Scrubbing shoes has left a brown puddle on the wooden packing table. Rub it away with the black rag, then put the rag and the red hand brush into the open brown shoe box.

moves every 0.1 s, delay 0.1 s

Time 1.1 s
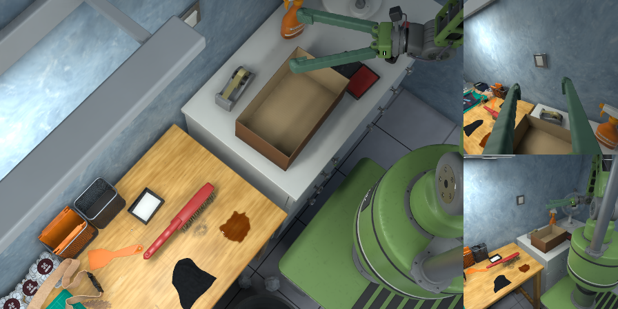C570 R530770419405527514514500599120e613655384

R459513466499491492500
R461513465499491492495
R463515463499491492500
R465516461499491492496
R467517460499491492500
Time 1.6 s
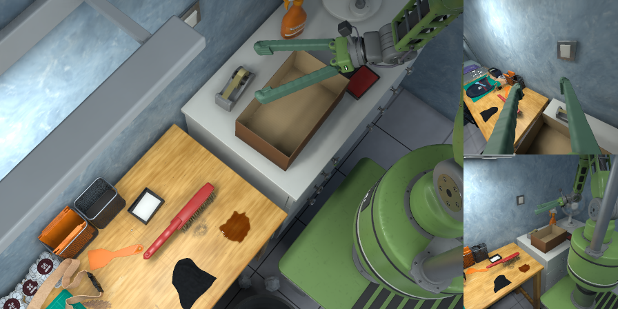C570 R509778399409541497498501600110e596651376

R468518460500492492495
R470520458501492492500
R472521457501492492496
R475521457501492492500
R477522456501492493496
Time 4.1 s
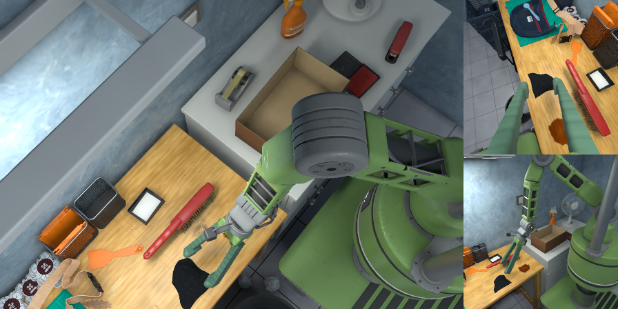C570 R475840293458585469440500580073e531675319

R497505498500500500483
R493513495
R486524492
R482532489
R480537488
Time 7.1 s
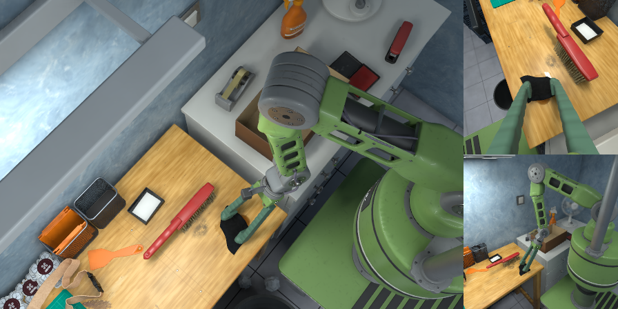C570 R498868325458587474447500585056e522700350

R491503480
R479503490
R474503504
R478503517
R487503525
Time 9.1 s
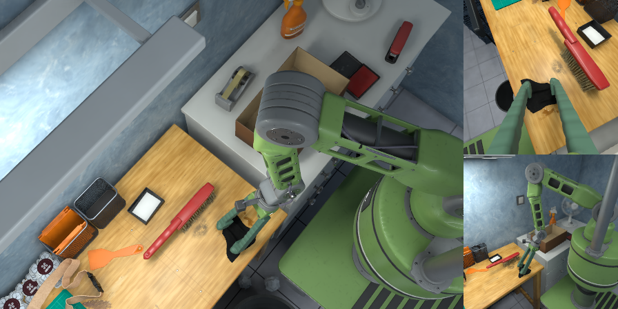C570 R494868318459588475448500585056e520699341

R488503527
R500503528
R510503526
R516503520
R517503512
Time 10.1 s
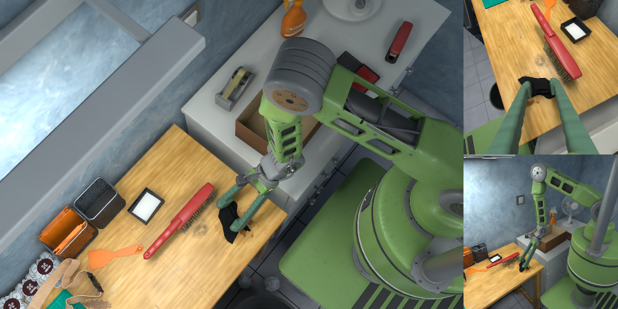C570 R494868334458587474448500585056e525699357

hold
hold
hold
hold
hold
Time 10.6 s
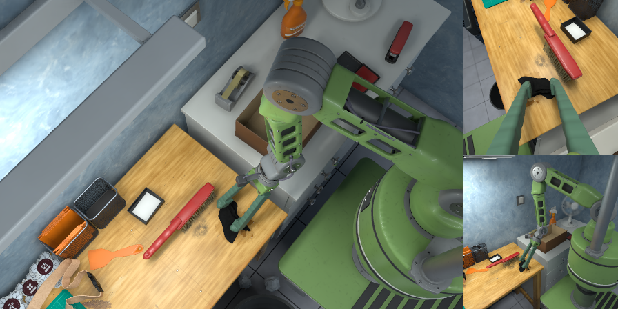C570 R494868334458587474448500585056e525699357

hold
hold
hold
hold
hold
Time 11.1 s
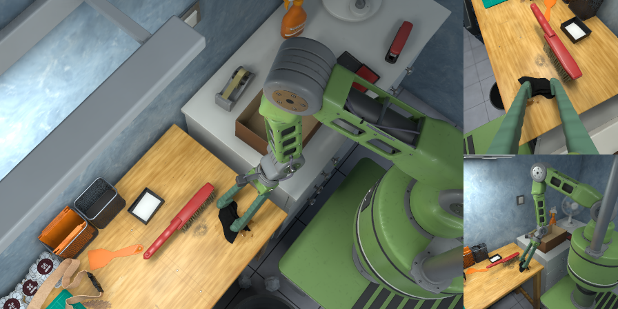C570 R494868334458587474448500585056e525699357

hold
hold
hold
hold
hold
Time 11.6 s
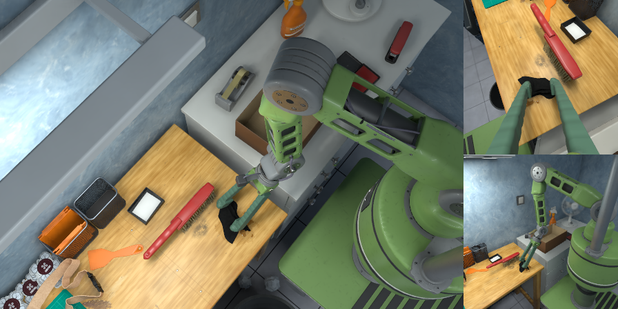C570 R494868334458587474448500585056e525699357

hold
hold
hold
hold
hold
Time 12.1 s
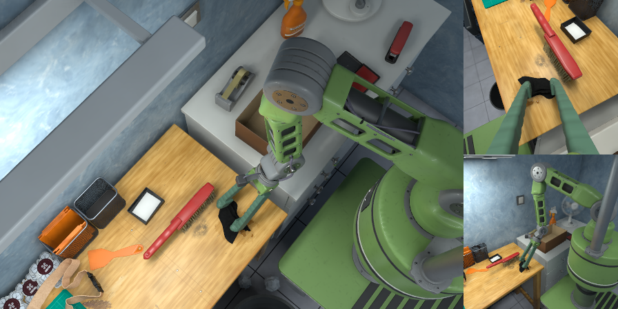C570 R494868334458587474448500585056e525699357

hold
hold
hold
hold
hold
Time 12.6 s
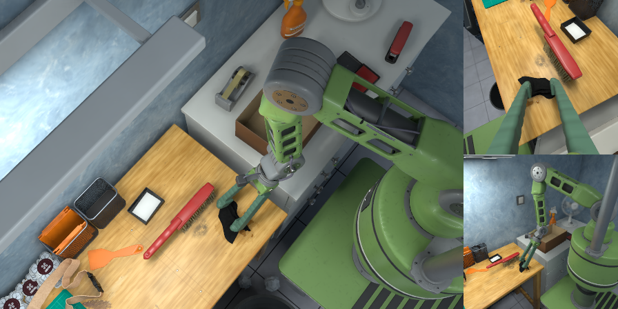C570 R494868334458587474448500585056e525699357

hold
hold
hold
hold
hold
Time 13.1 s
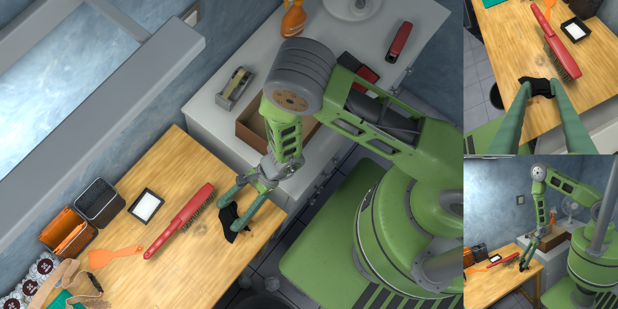C570 R494868334458587474448500585056e525699357

hold
hold
hold
hold
hold
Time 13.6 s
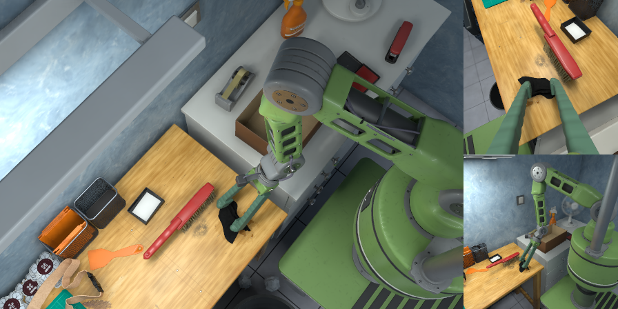C570 R494868334458587474448500585056e525699357

hold
hold
hold
hold
hold
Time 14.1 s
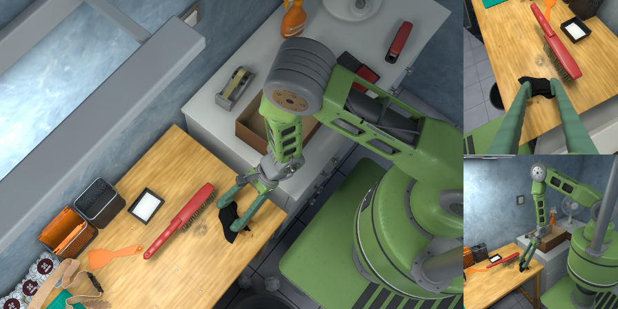C570 R494868334458587474448500585056e525699357

hold
hold
hold
hold
hold
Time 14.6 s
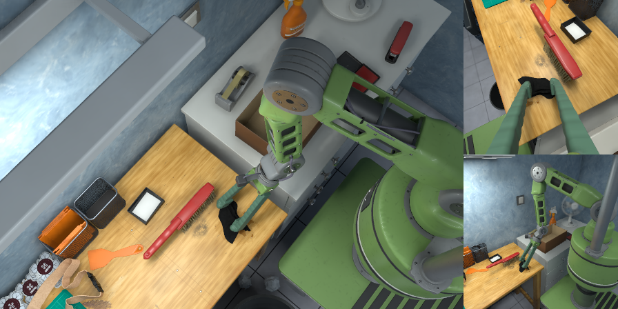C570 R494868334458587474448500585056e525699357

hold
hold
hold
hold
hold
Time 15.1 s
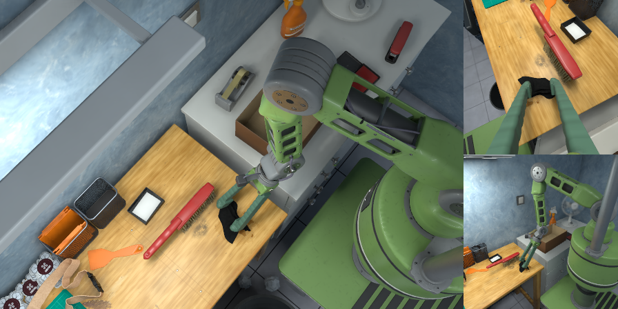C570 R494868334458587474448500585056e525699357

hold
hold
hold
hold
hold
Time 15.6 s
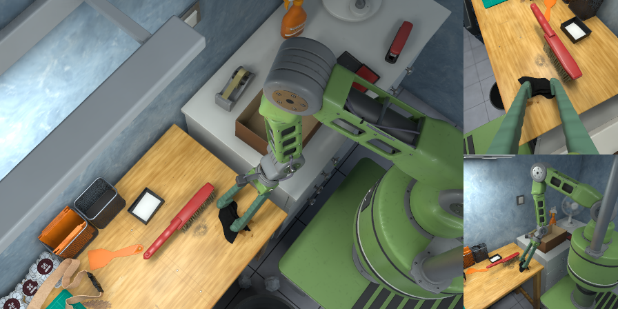C570 R494868334458587474448500585056e525699357

hold
hold
hold
hold
hold
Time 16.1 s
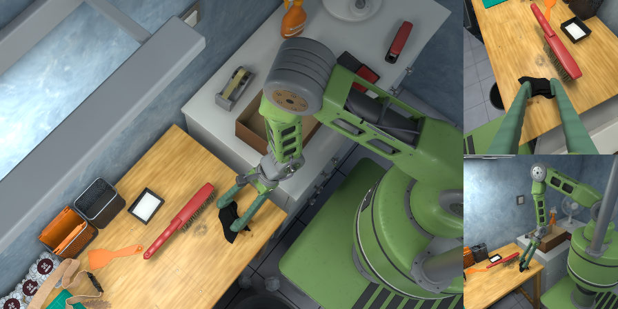C570 R494868334458587474448500585056e525699357

hold
hold
hold
hold
hold
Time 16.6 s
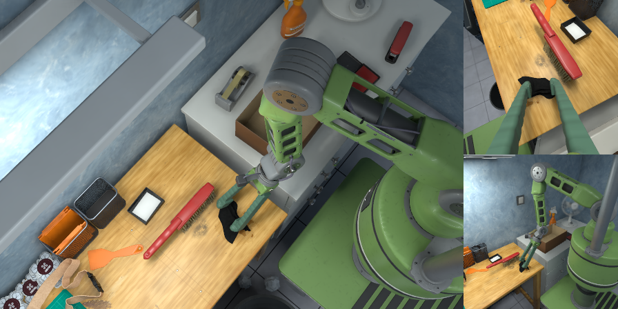C570 R494868334458587474448500585056e525699357

hold
hold
hold
hold
hold
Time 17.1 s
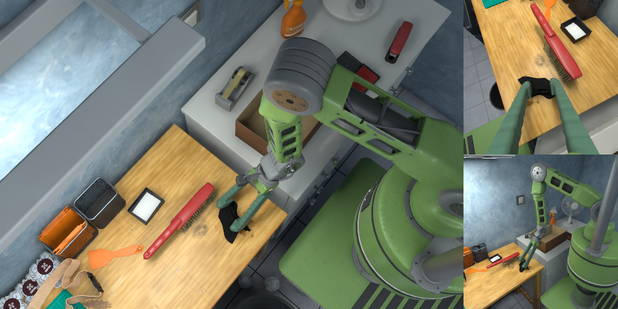C570 R494868334458587474448500585056e525699357

hold
R510503502500500499460
R518504504500500499490
R525504502501500499490
R529504498501500499490
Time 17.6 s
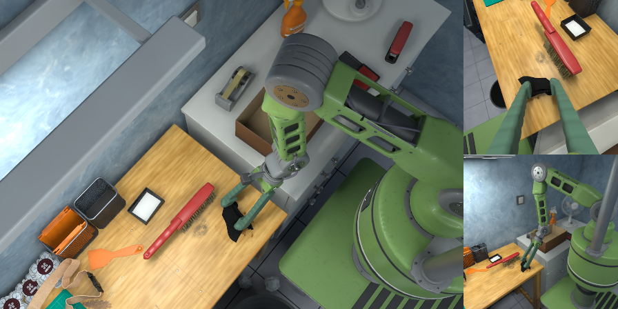C570 R498868335458587474448500585056e526699359

R528504490500499499490
R525504484500499499490
R518504477500499499490
R511504472500500499490
R501504471500500500490
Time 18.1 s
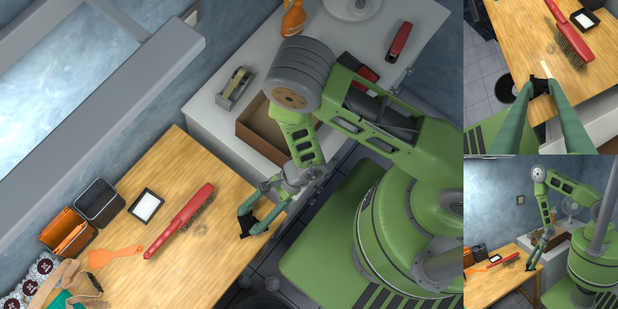C570 R508868330458587474448500585044e525701358

R492504472500500500490
R484504477500500499490
R478504484500499500490
R473504493499499501490
R472504502499500501490
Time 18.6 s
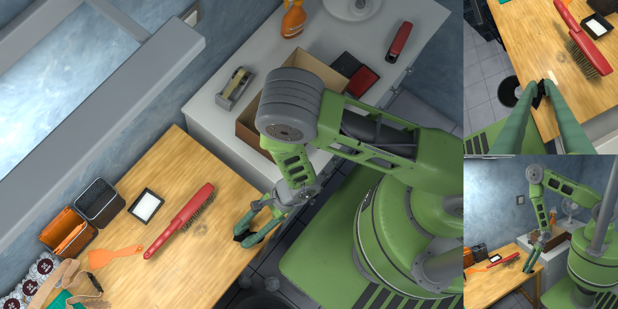C570 R503868318459588475447500585017e520700343

R474504511500500501493
R478504519500500501495
R487504525
R497504527
R507504525
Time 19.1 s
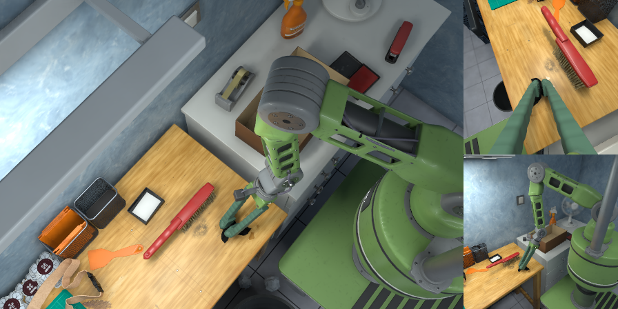C570 R493868326459587474447500585006e522699348

R516504521501501500490
R523504514
R527504505
R528504494
R525504485
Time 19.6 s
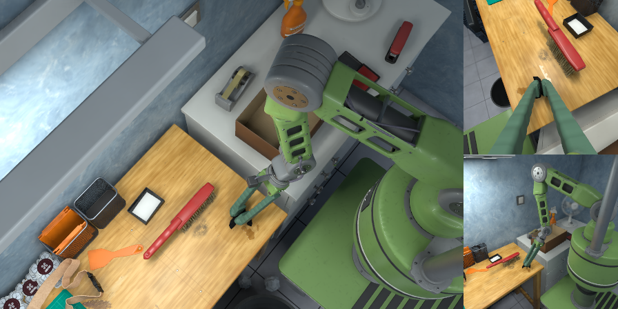C570 R502868333457587475448499585005e525700359

R518504477
R509504473
R498504473499499499500
R488504476
R479504486
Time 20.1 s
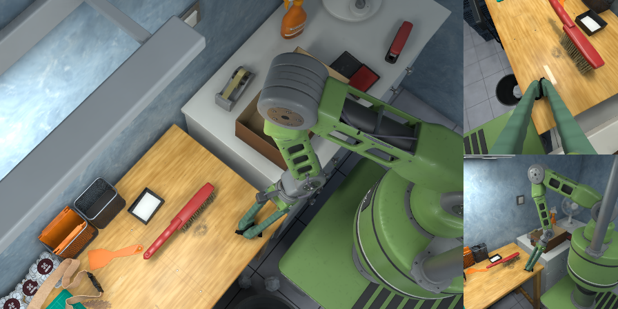C570 R506868322459588475448500585005e522701350

R475504497
R476504509
R481504519
R495503523
R509504518
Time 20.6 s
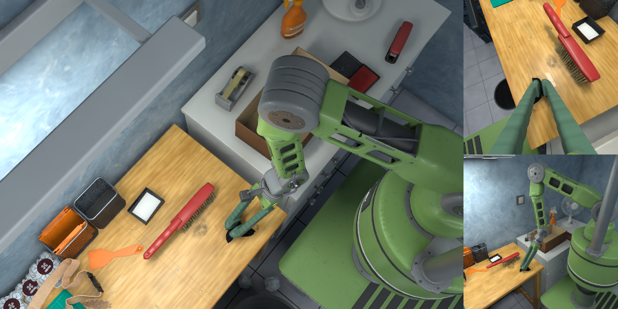C570 R496868325459587474447501585005e522699348

R516504505
R518502493
R512490491501502499500
R504475497500504499500
R503461508500506499500
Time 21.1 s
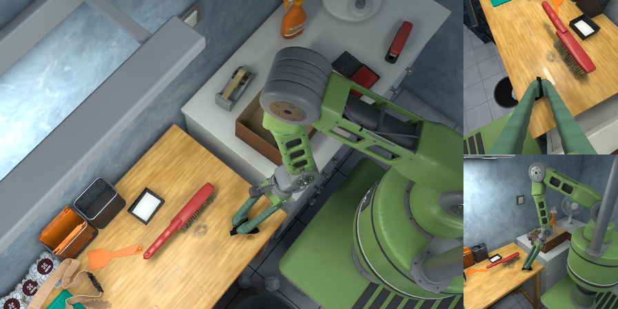C570 R502865326458587476450499586005e523699352

R506456519500508499500
R511464532500510499500
R515475544500512499500
R516483549500513500500
R516487548500512500500
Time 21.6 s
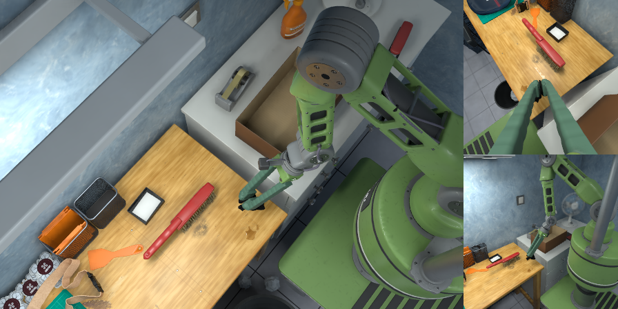C570 R507846343455588484466500594004e537678357

R513491537501510499500
R508495525501507499500
R503498512
R500499504
hold
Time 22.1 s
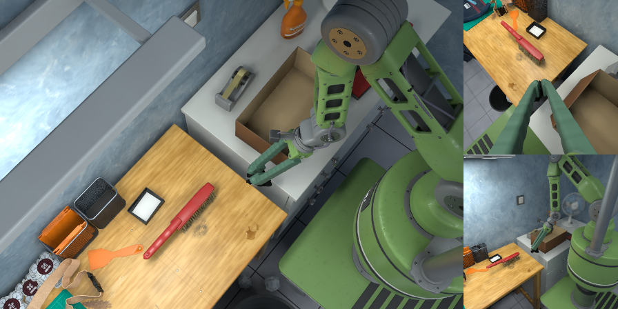C570 R512843357453588489478500598004e548674368

hold
R500500500
hold
hold
hold
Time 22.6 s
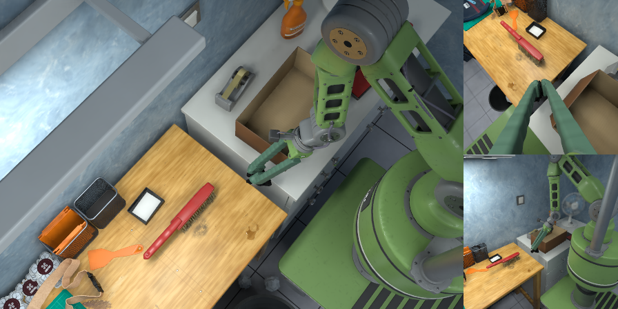C570 R512843357453588490478500598004e548673368

hold
hold
hold
R499503493500499500500
R498508484500496500500
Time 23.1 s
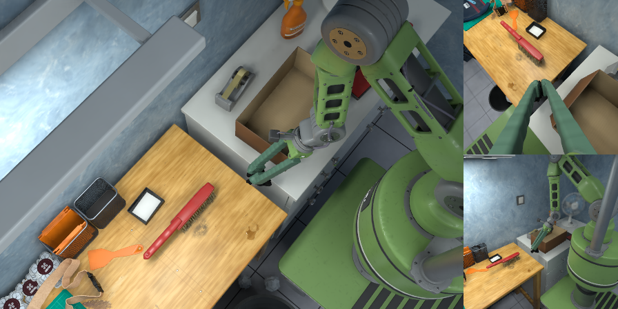C570 R512843357453588490478500598004e548673368

R496514471500491500500
R495519460499487501500
R494522453499485501500
R494524452499485501500
R495526459499487501500
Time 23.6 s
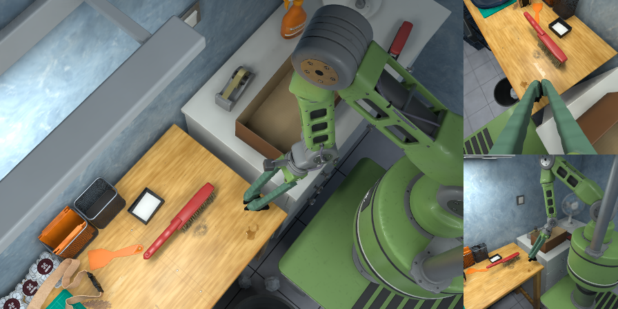C570 R509852338456588480458500591004e536682361

R496529470499490501500
R498530484
R498528494500498500500
R493518497
R487509495
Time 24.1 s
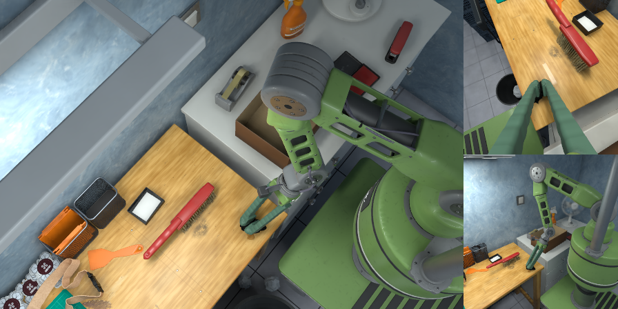C570 R508866326458587474448500585004e524699354

R486504489
R489504484
R496504481
R504504481
R512504486
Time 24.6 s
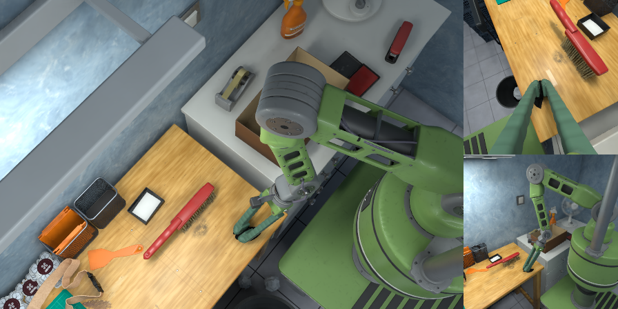C570 R503868320458587475448499585004e521700345

R518504492
R520504500
R519504508
R512504516
R503504519
